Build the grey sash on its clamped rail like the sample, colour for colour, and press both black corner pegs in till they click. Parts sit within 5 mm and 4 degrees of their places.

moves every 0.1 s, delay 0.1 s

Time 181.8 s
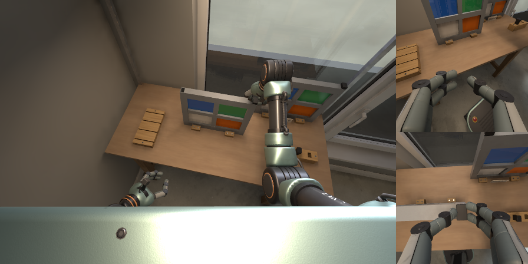C561 R563646370508594533597500478014t500483645i512515646m488515646e557618276 L465676296546562563577506437018t500518645i512483646m488483646e435607187 E500561

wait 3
R500498499
R500496499
R500495499t500518492i500486494m500486494
Rt500514494i500489496m500488496
hold
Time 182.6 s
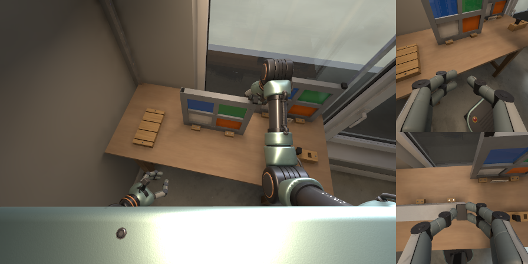C561 R562646370508594533597500478014t500483645i512515646m488515646e557618276 L465676296546562563577506437018t500518645i512483646m488483646e435607186 E500561

hold
hold
hold
R500502499
R500505499t500511496i500492497m500491497
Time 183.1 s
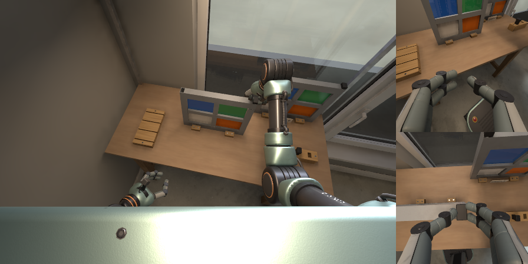C561 R562646370508594533597500478015t500483645i512515646m488515647e557618276 L465676296546562563577506437018t500518645i512483646m488483646e435607186 E500561

Rt500504499i500497499m500497499
Rt500499500i500501500m500501500
R501501499t500498500i500502500m500502500
Rt500496500i500503500m500503500
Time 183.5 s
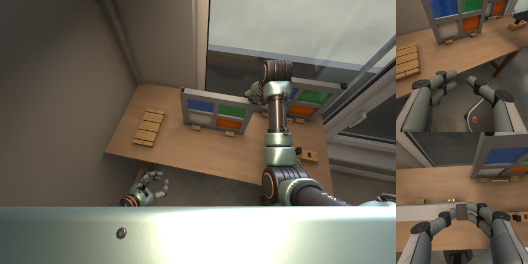C561 R562646370508594534597500478016t500483645i512516647m488516647e557618276 L465676296546562563577506437018t500518645i512483646m488483646e435607187 E500561

Rt500495500i500504500m500504500
Rt500492501i500507500m500507500
Rt500491501
Rt500491501
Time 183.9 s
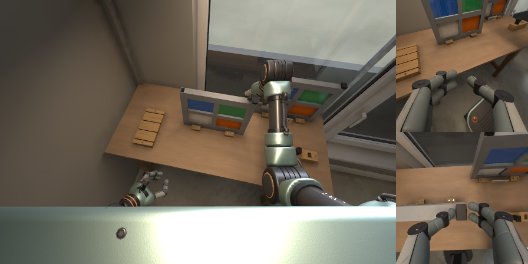C561 R563647370508594533597500478024t500479644i512520647m488520647e557618276 L465676296546562563577506437018t500518645i512483646m488483646e435607186 E500561

Rt500492501
R499499499t500494501
R499489499
R502479498t500493501i500504500m500504500
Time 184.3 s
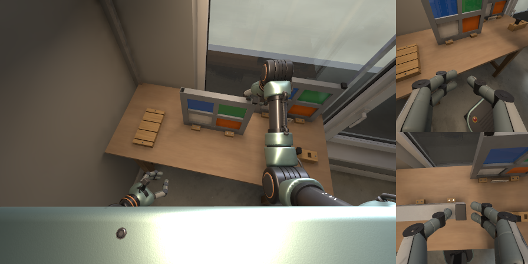C561 R563646370508594533597500478035t500472645i512524647m488524647e557618276 L465676296546562563577506437018t500518645i512483646m488483646e435607187 E500561

R516476491497498498500t500499500
R532484483494496496500t500502500
R544498480494496496500
R550511480495498497500
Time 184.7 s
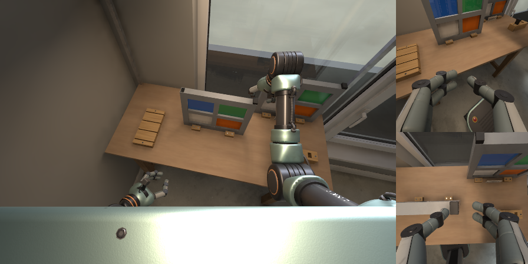C561 R571639366510595529598496481042t500469646i512528647m488528647e567617276 L465676296546562563577506437018t500518645i512483646m488483646e435607186 E500561

R549522479496499498500
R544526479497499499500
R542531477497500499500
R539531477498501500500
